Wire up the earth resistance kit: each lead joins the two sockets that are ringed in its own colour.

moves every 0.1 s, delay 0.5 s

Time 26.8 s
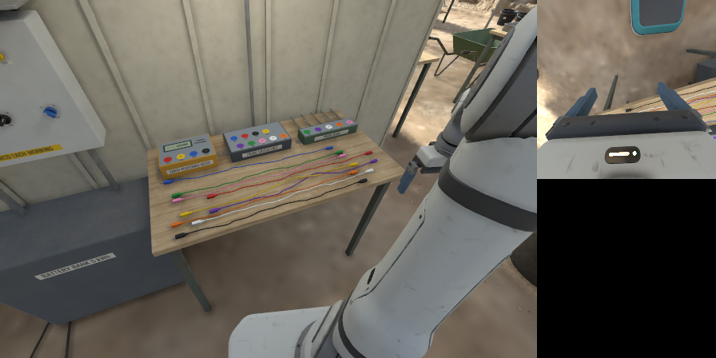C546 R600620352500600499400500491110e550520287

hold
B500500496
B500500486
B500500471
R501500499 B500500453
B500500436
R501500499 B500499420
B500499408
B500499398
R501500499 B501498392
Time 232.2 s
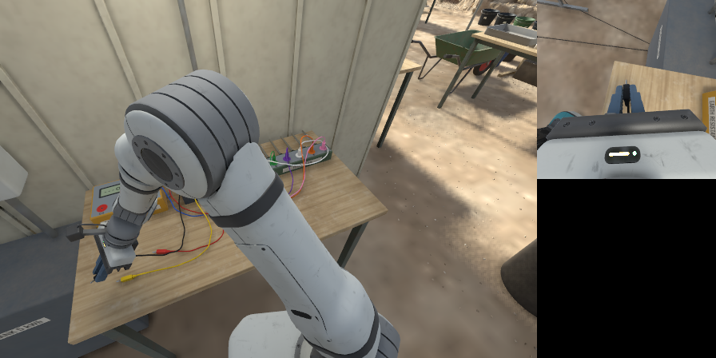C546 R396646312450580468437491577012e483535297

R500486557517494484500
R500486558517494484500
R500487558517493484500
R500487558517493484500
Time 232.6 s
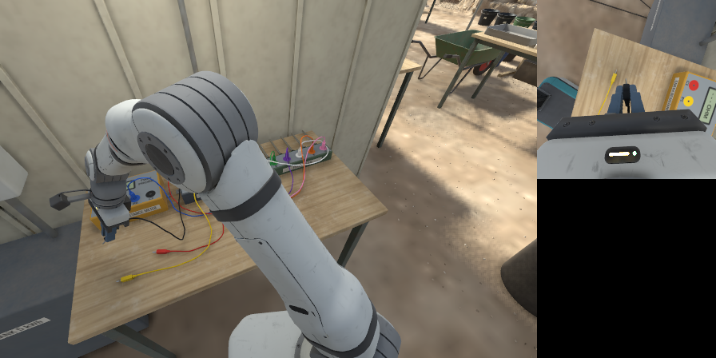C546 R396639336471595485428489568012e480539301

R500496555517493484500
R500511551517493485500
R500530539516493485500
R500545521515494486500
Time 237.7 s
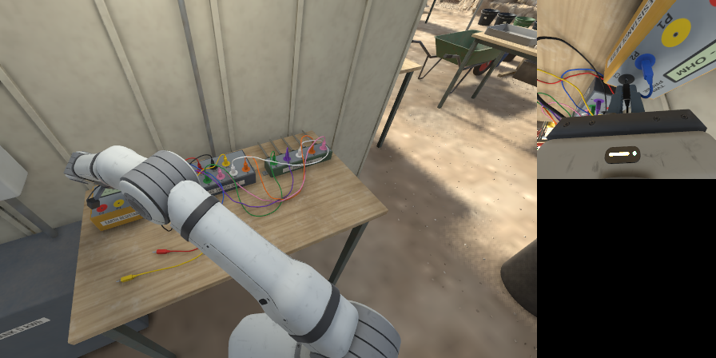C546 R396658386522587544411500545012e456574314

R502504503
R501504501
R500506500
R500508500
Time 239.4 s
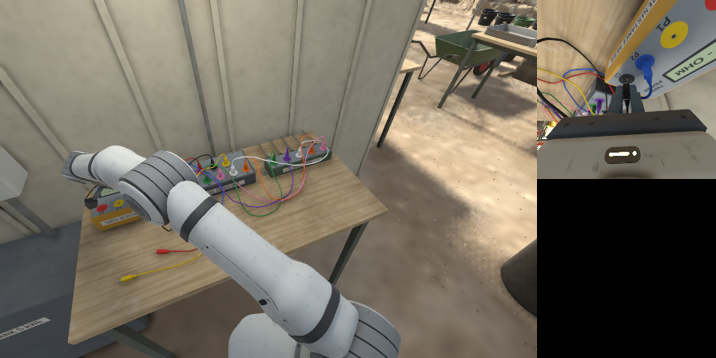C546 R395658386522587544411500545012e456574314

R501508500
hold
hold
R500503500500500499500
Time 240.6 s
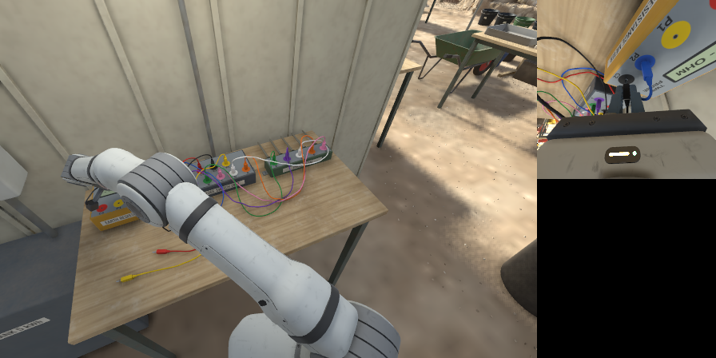C546 R395658386524584548411500545012e455575313

R501504501
R500505500
R500507499
hold
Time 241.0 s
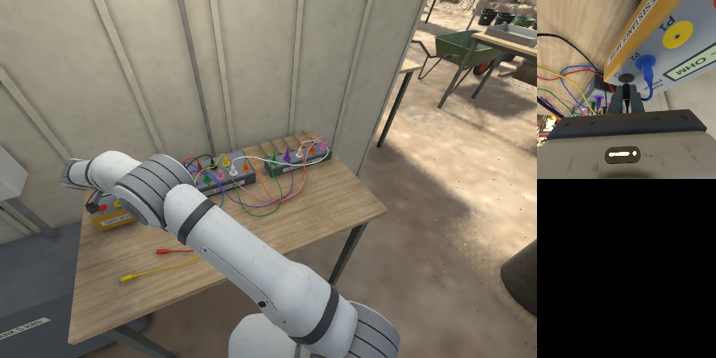C546 R396658386525583551410500544012e455575313

hold
hold
R501507499
R501511499
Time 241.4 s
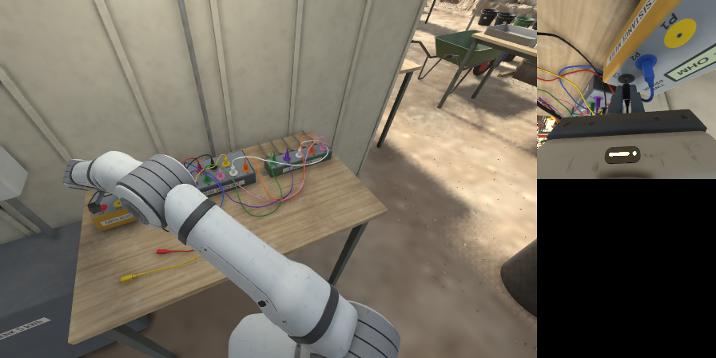C546 R396660387525583551410500544012e455576313

R501514499
R501515499
R501518499
R501520499
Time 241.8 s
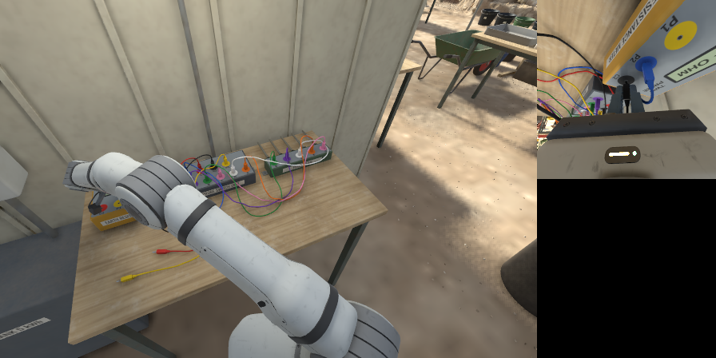C546 R395660387525582551410499544012e455576313

hold
hold
R501511499
R501506499
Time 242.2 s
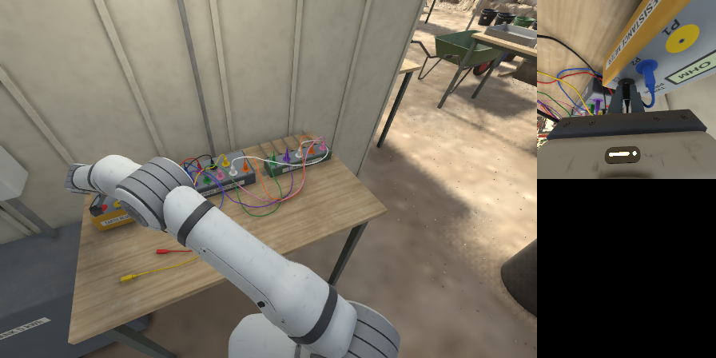C546 R395662387524582552410499544012e454577313

R501502499
R501499499
hold
hold
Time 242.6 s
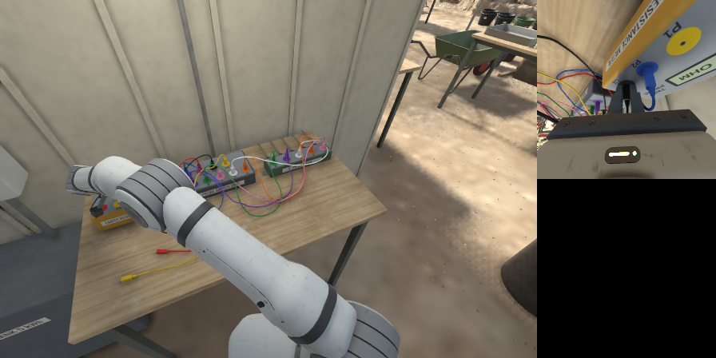C546 R395662387525581552410499544012e453577313

R501499499499501500512
hold
hold
hold
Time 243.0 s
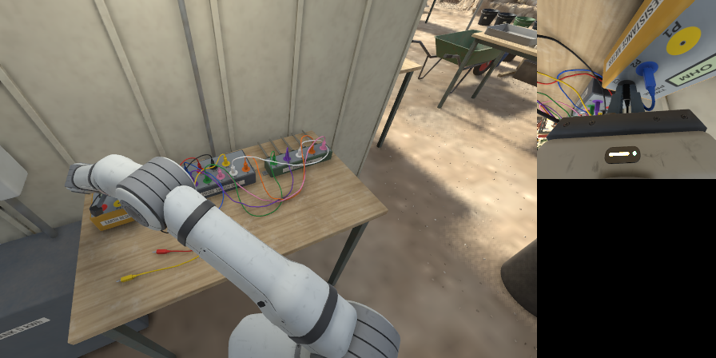C547 R396662387525582551410500544012e454577313

hold
hold
hold
hold
R499495498
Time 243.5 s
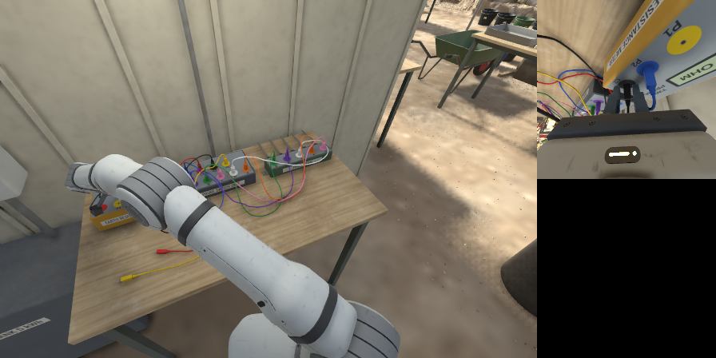C546 R396662387525583550410500544024e454577313

R498490495
R497479488499500502500
R497472480497501504500
R502474471491505510500
R508484465485508515500
R512491464482509519500
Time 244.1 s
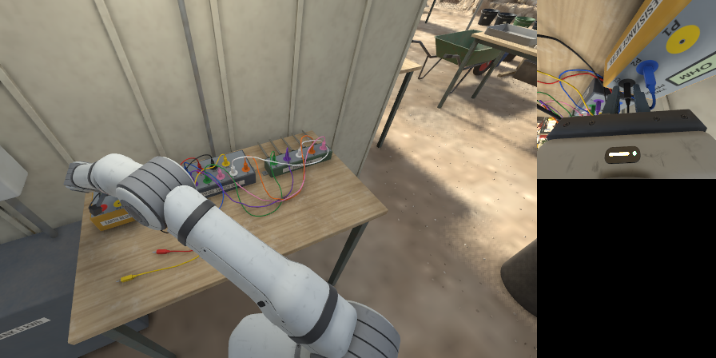C546 R395660386525583550410500545024e455576313

R513495465482509520500
R513497465482509520500
R513499466481509520500
R514500467481509520500
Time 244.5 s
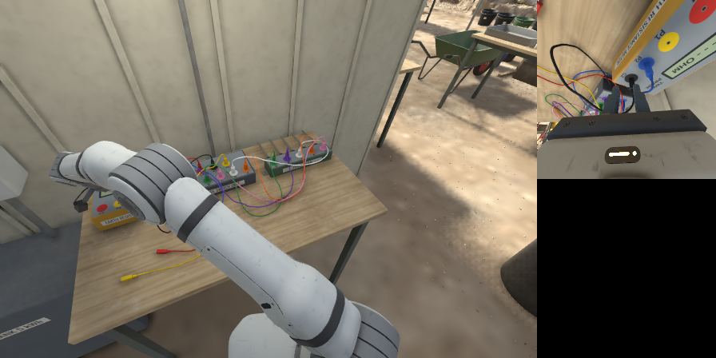C546 R396651375516591539414494550024e461562309

R514500467481509520500
R514500467481509520500
R514501467481509520500
R515504468481509520500
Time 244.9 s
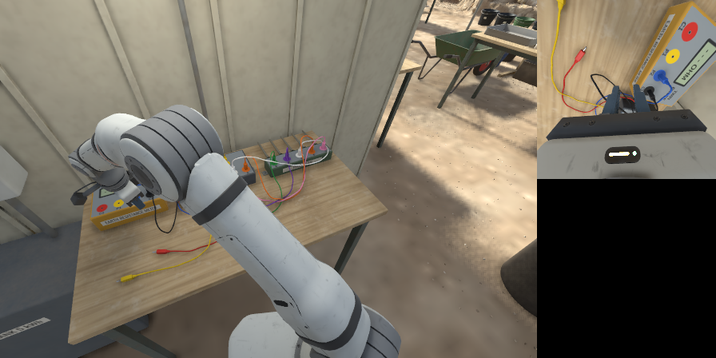C546 R401649360492599514424485563024e473547306

R514507469482509519500
R512511471482509519500
R510517473481509519500
R506524481481509520500
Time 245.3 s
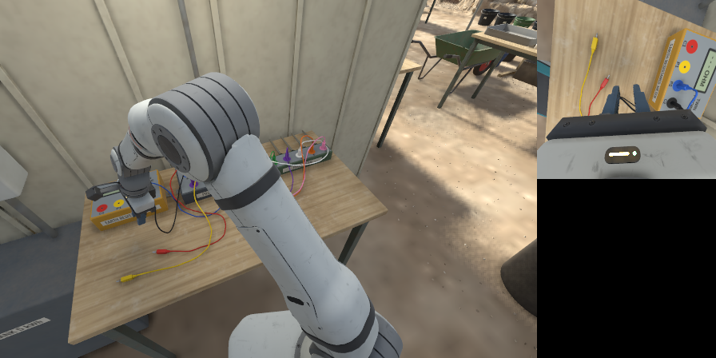C546 R407650346465593491437484576024e485538305

R502530489483509520500
R499534496486508517500
R497534499489506512500
R497526499494503507500
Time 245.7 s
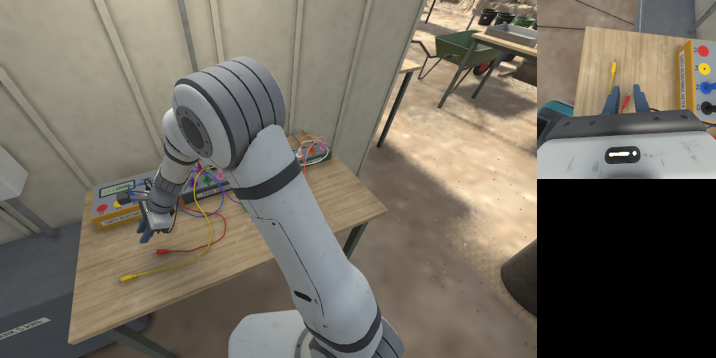C546 R412654334439575474452490587024e489537309

R498516499
R500507499
hold
hold
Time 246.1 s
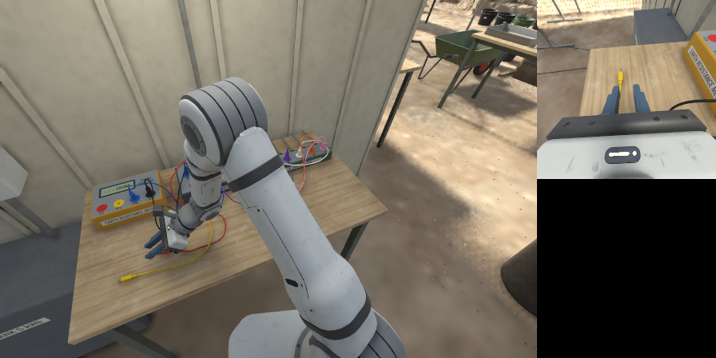C546 R412667330421552469463499593024e483551322

hold
R493501495
R484504489500501500500
R473507481
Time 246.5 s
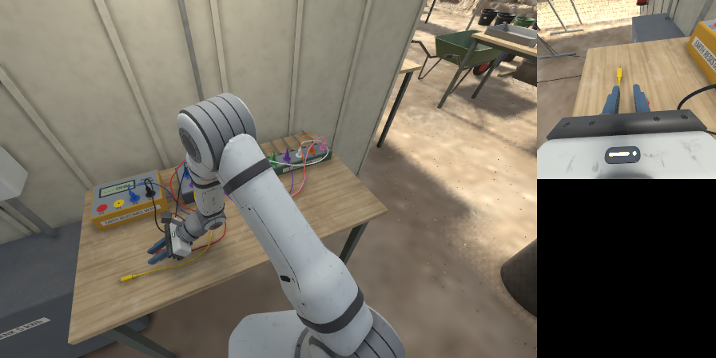C546 R412672330419550469464500593024e480555325

R467508477500502500500
R469509478
R475510482
R483513489500501500500
R490515495
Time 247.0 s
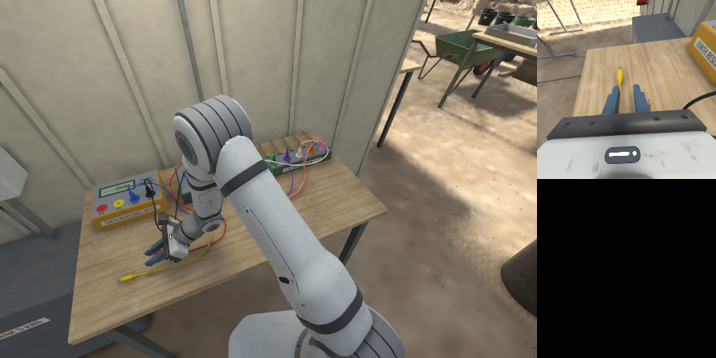C546 R407673327419550469465500594024e476557322

R495513498
R498508499
hold
R500501500
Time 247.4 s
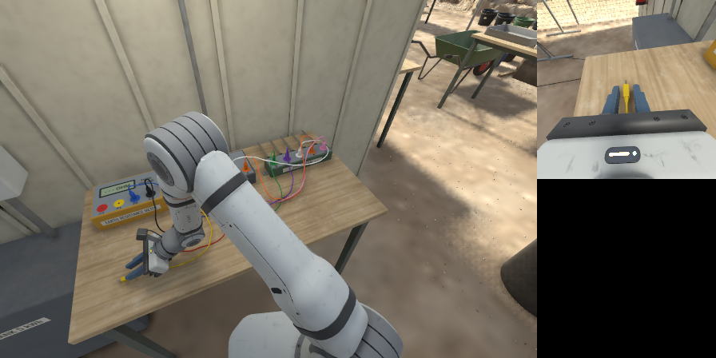C546 R395677319419550470466500594024e467561317

hold
hold
R500501500500500500476
hold
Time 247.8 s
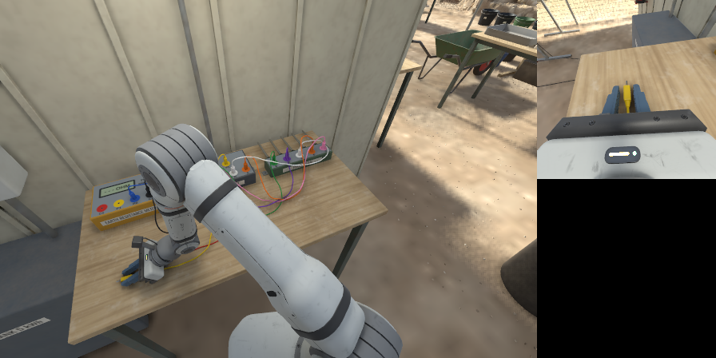C546 R393681318418550471467500594024e465564317

hold
hold
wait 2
R500498500
R500493500
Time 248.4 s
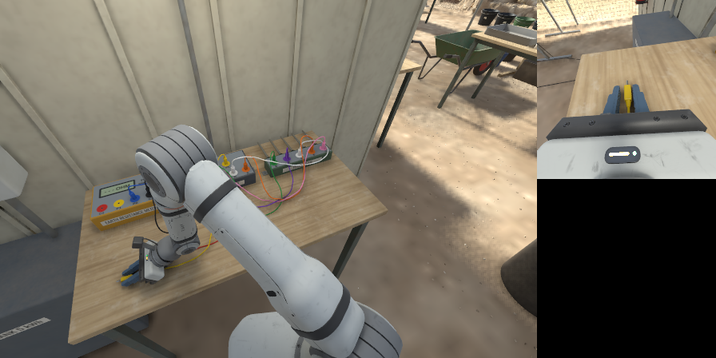C546 R393681318418550471466500594013e465564318

R500481500501499499500
R500466500502498498500
R499456500507496493500
R498452501513491487500
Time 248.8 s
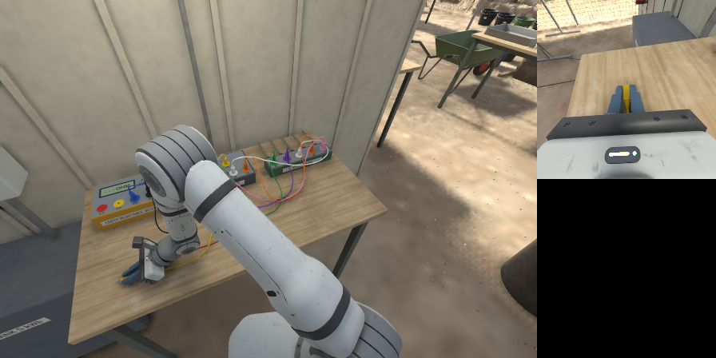C546 R393681318418550471467500594012e465564317

R496455506517489483500
R493462515518489483500
R491470522518489484500
R489476527518489484500
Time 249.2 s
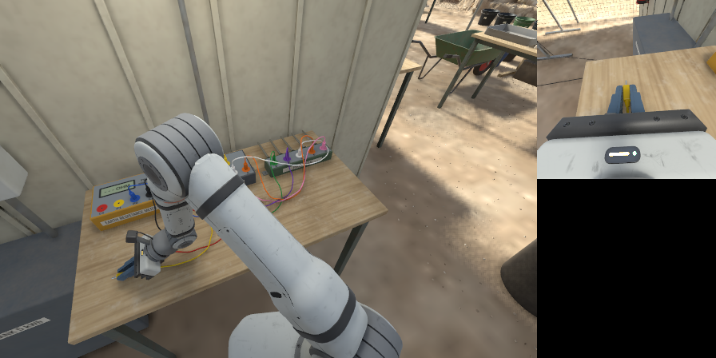C547 R393669318421555471464498593012e471553312

R487482532518489483500
R485488537519488482500
R484492541520488481500
R485493544521488480500
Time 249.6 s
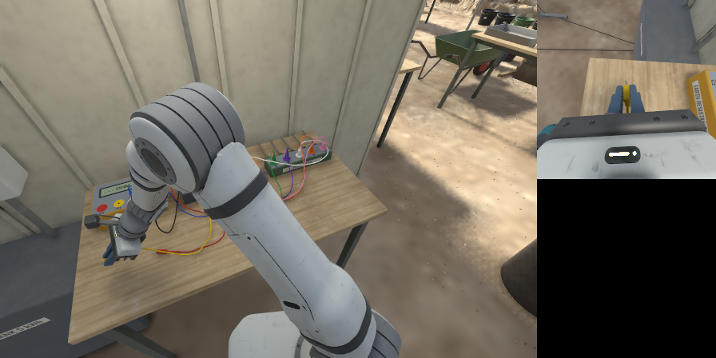C546 R391653323441577476447486584012e479541302

R485494544521487480500
R485495544521487480500
R485495543521487481500
R485495543521487481500
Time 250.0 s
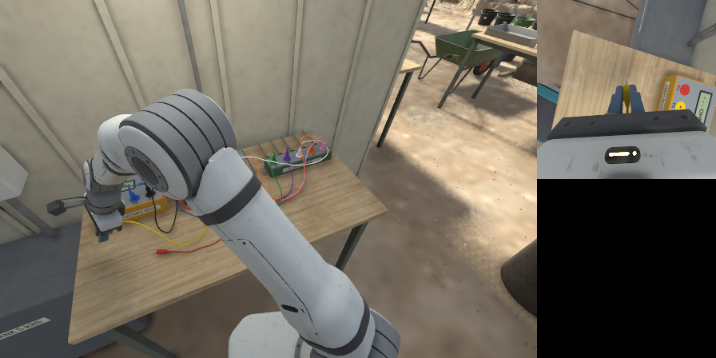C546 R385647338466594491430481569012e473545302

R486499543521487481500
R485507544521487481500
R488517536517489483500
R494528520511493489500
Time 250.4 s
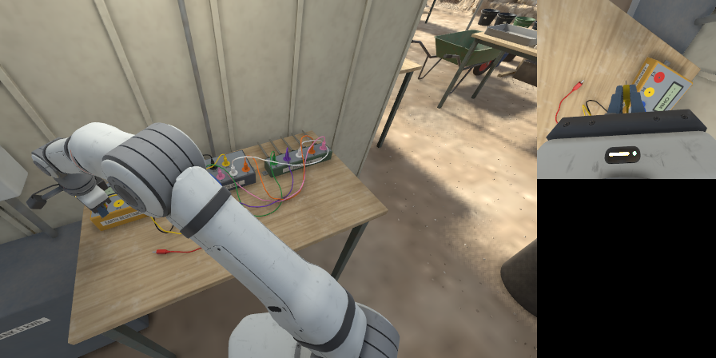C546 R378644357492598517414485549012e461559305

R499530507505497495500
R501520500
R500511499
R500505499500499500500
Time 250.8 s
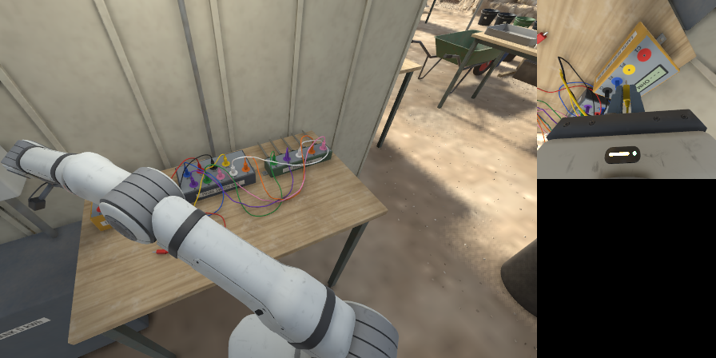C546 R372646374512589543405497531012e448584308

hold
hold
hold
R500507500
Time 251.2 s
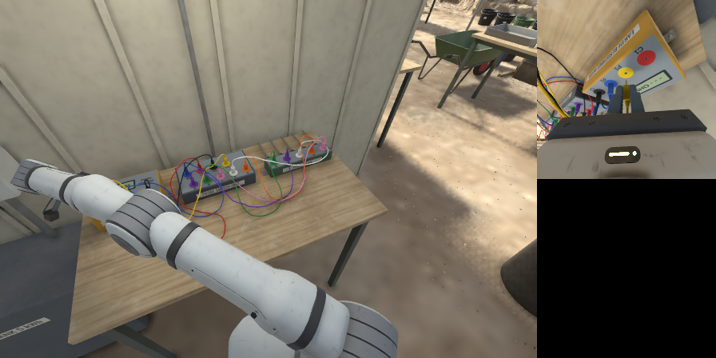C546 R372655376514587548404500529012e446591308

R500512500
R501512502
R501506504
R502503503
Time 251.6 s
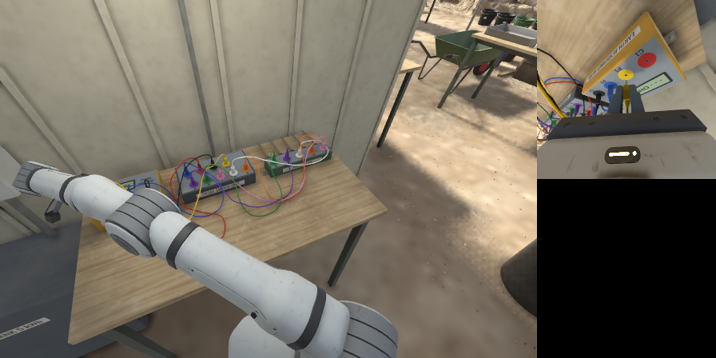C546 R371655376514587548404500528012e446590308

R501504501
R500505499
R500506499
hold
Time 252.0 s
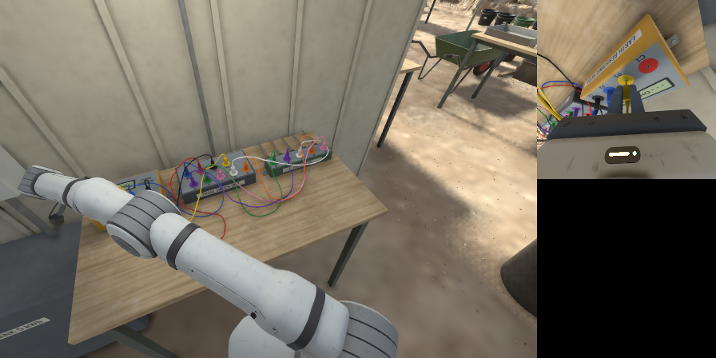C546 R372659376514587548404500528012e446592308

hold
R500507500
R500511500
R500513500
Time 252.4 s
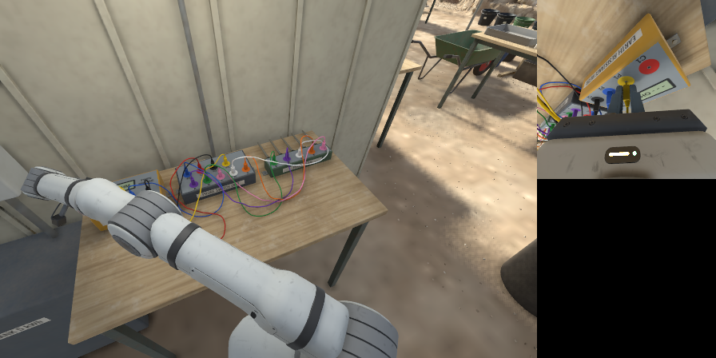C546 R372660377514587548404500528012e446593308

R500514500
R500517500
R500517500
R500516500
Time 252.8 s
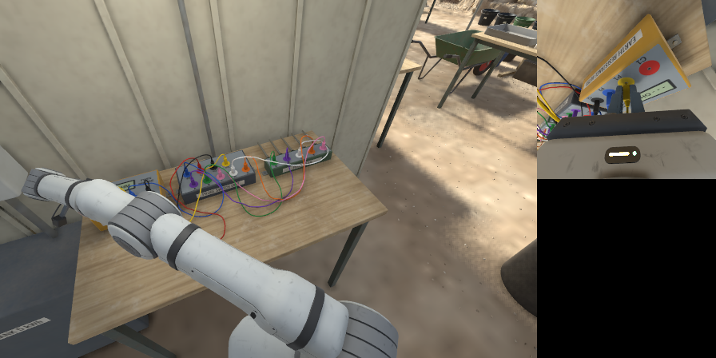C546 R371661377514586548404500528012e445594309

hold
R500511500
R500506500
R500503500
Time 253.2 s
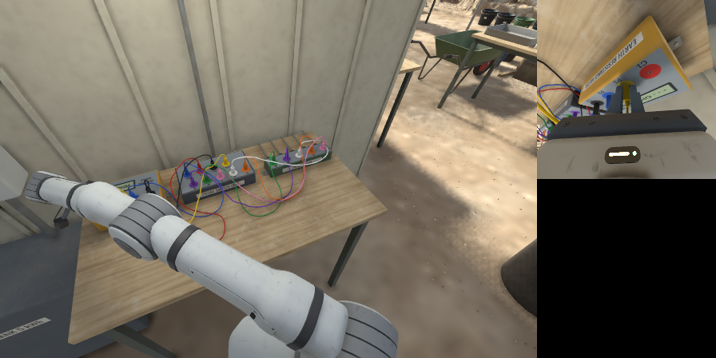C546 R371663377514586549404499528012e445595309

R500500500
R500499500
hold
hold
hold
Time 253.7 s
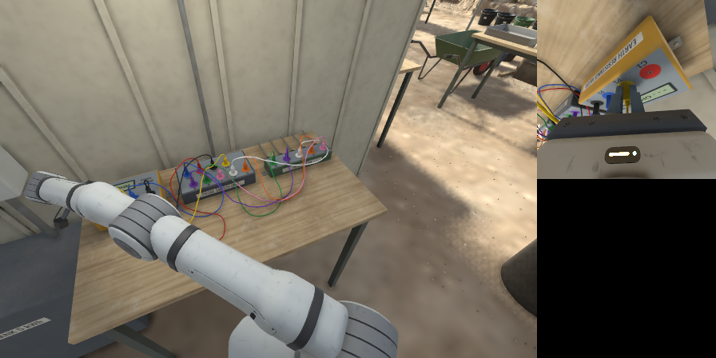C546 R371662377514586549404500528012e445594308

hold
R500498500
hold
hold
R500498500500500500512
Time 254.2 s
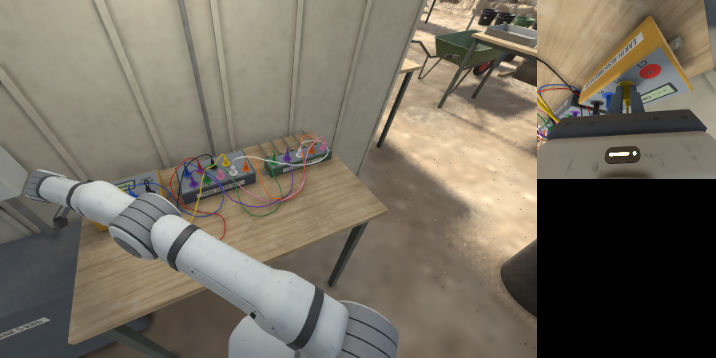C546 R372662376514587548404500528012e446594308

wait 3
R500498498
R499493496
R500484491500501501500
R503475485498502502500
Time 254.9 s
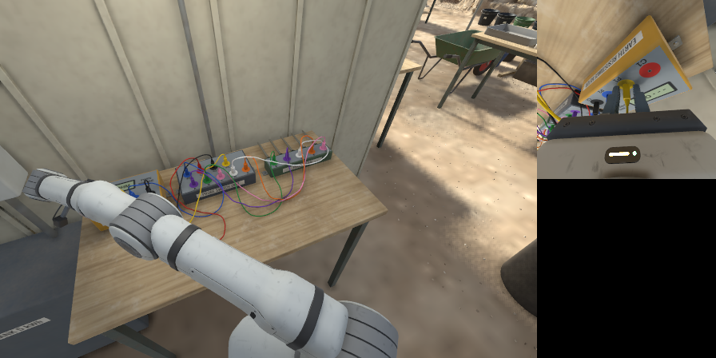C546 R372662377514587548404500528024e445594309

R512472479494504506500
R525478477489508512500
R536487477485512516500
R540493478483513518500
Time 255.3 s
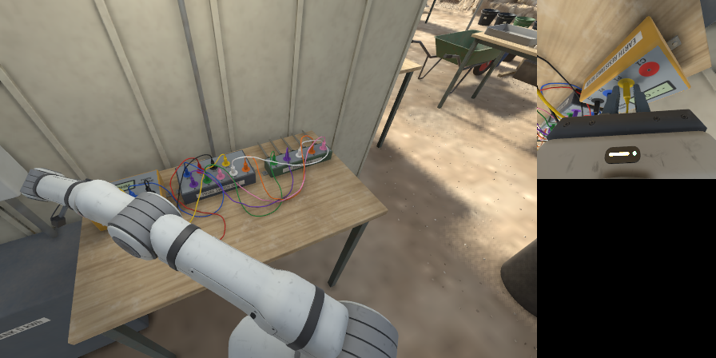C546 R372659375514587548404500528024e446591307

R540497479482513519500
R541498480481514519500
R542499481481514519500
R542500481481513519500
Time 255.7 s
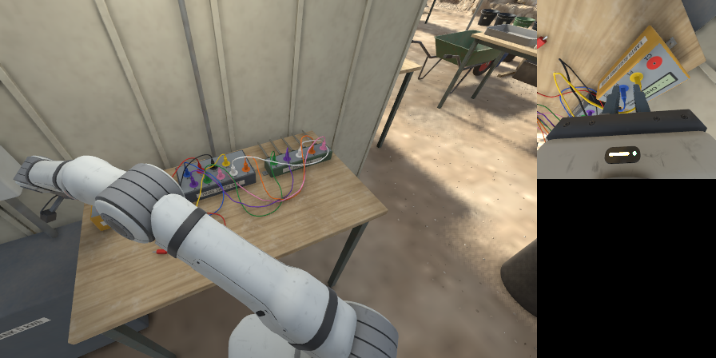C546 R380650366505594535408490539024e456566305

R542500481482513519500
R542499482482513519500
R542500481481514518500
R542502481481514518500
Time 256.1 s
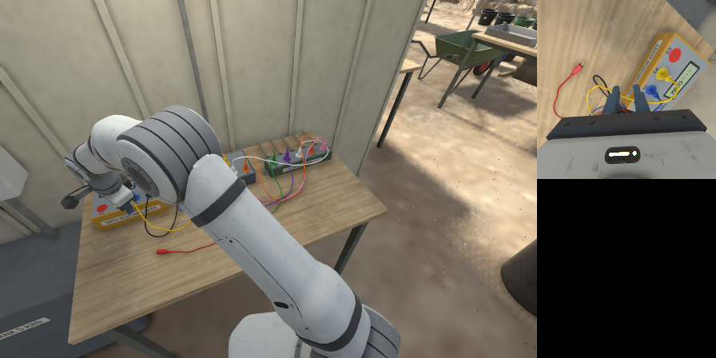C546 R397649357482598511422479559024e474546306

R541505481482513519500
R539509482482513520500
R534517484482513519500
R524529488482513519500
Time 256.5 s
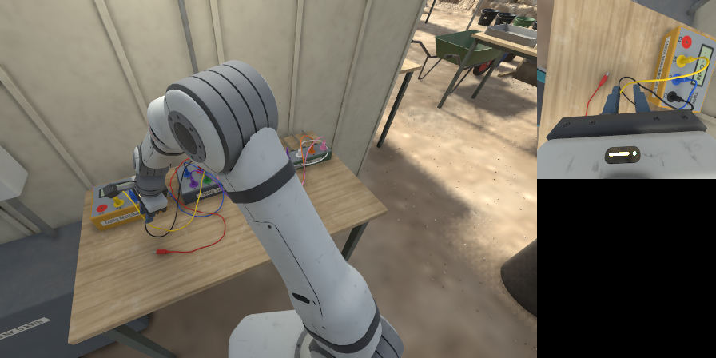C546 R415649349456590492442478578024e491535306

R513537493484512518500
R503540498488510514500
R499535500492507509500
R497524500
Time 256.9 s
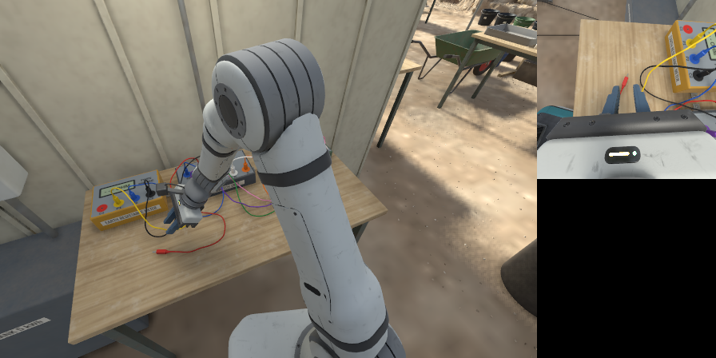C546 R431653341431570482463488592024e500533312

R499513499
R499504499
hold
hold
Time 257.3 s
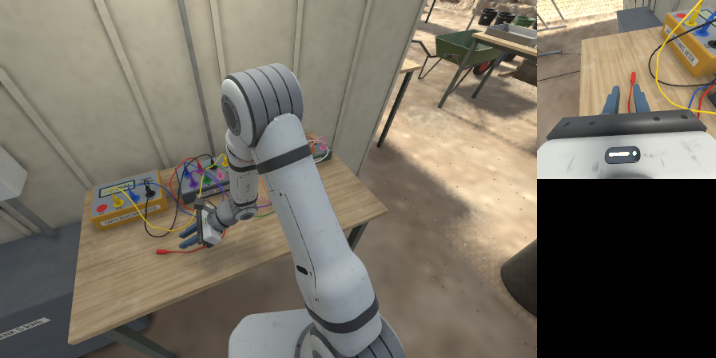C546 R434668339416551482479499598024e496548329

hold
R492502500500501500500
R482504500500503500500
R469507500499508500500
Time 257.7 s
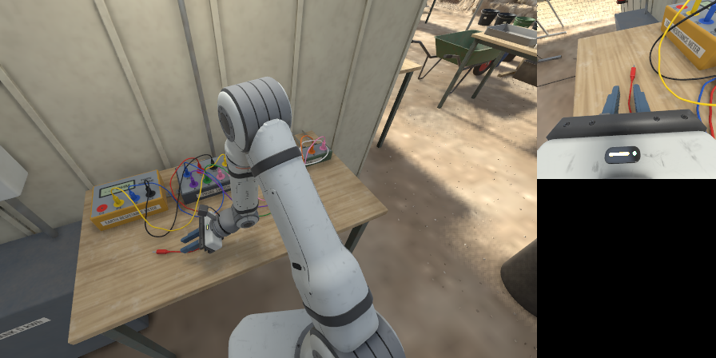C546 R433672340415550482479500598024e494552332

R462508500500513501500
R464510499500513500500
R471512499500510500500
R481513500
R489515501500502500500
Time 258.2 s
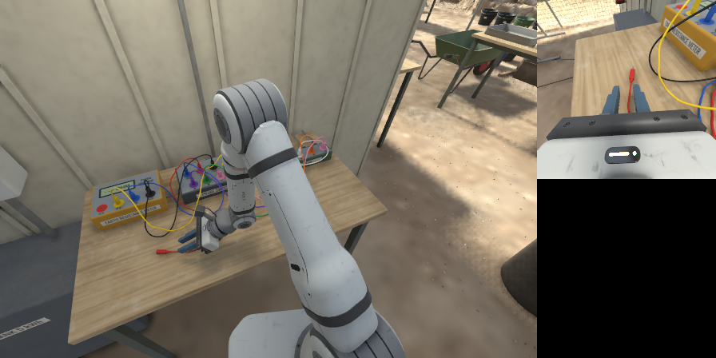C546 R428673340415550485482500598024e489553330

R495512501
R497508500
hold
hold
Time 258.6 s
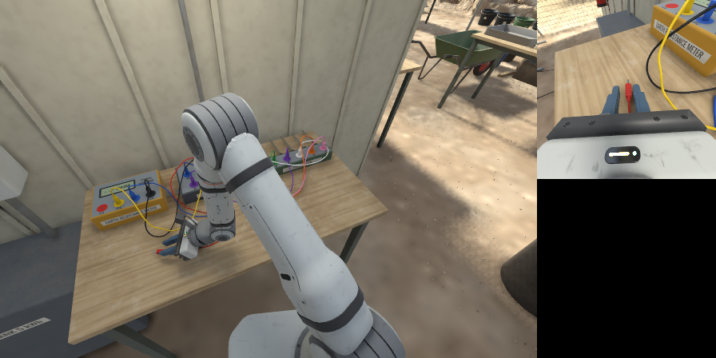C546 R415677340413550498498500600024e478558326

R500501499500500500476
hold
hold
hold
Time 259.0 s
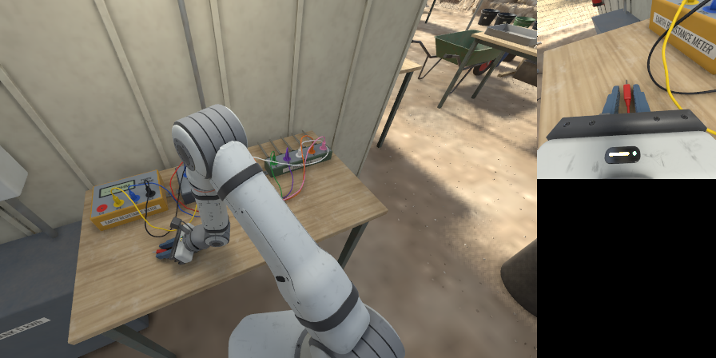C546 R412681340413550499499500600024e476561327

hold
hold
hold
R500496501
R500489501
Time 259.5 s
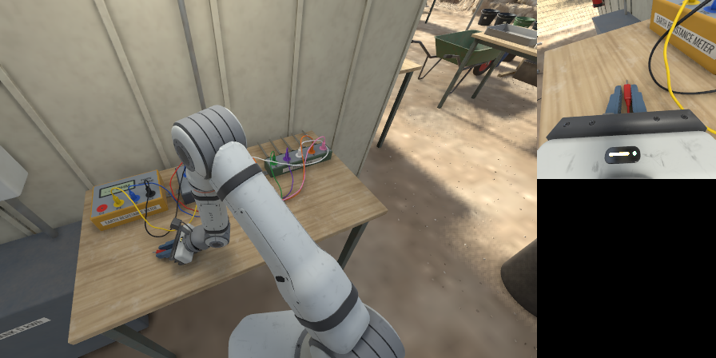C546 R412681340413550499499500600012e476561327

R500475500501499499500
R500461499504497497500
R499453499509492492500
R499452498513486487500
R498453499516483485500
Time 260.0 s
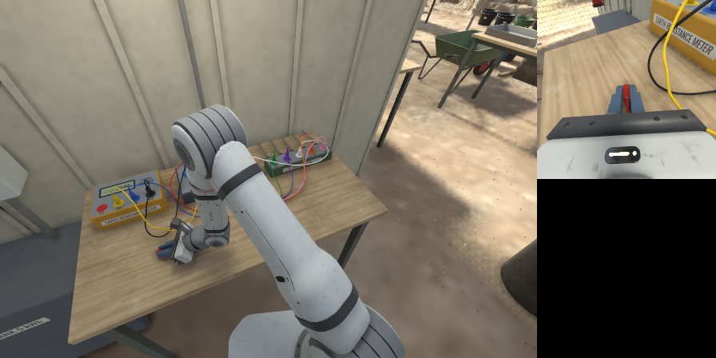C547 R413680340413550499499500600012e477559326

R497455500517483484500
R492458503517483484500
R487463507517484485500
R480470511516485486500
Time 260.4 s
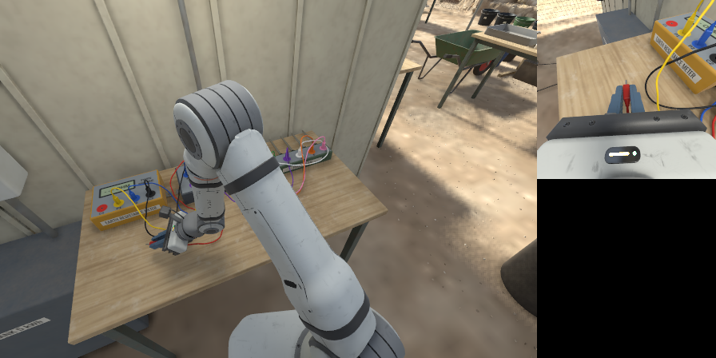C546 R412662339419559496487490599012e486543315

R475476513515485486500
R470483517516484485500
R466489520517483484500
R463494522518483484500
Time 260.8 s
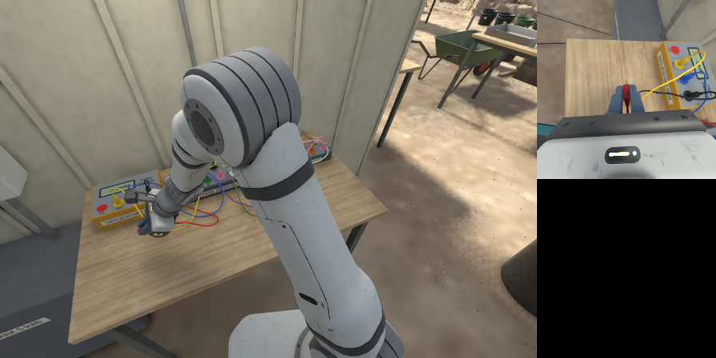C546 R409645341436577495460473587012e493532302

R462497522518483484500
R462499522518483484500
R462500523518483484500
R462499523518482484500
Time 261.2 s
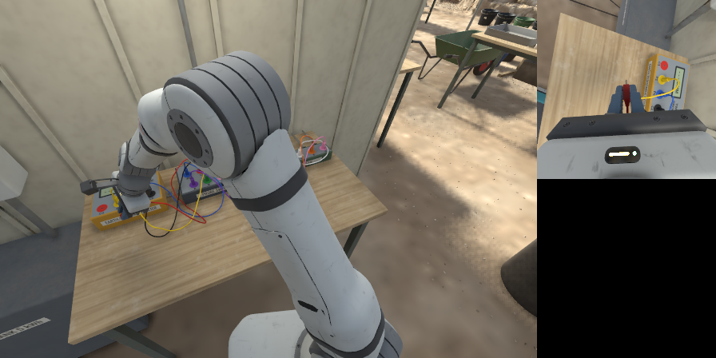C546 R397637347454589501435466568012e487534301

R462499523519482484500
R462502523519482484500
R463508522518483484500
R470520519518483485500
